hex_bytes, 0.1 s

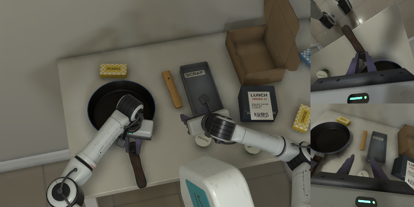R 136 1366 816, -23 75 62, 94 0 35, 62. L -64 1418 716, 0 100 0, -99 0 16, 24. Camera 1481, 1 85 53, 100 -1 0

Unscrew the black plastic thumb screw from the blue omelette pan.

8008008008008008008338007FA7FE800800575FFF
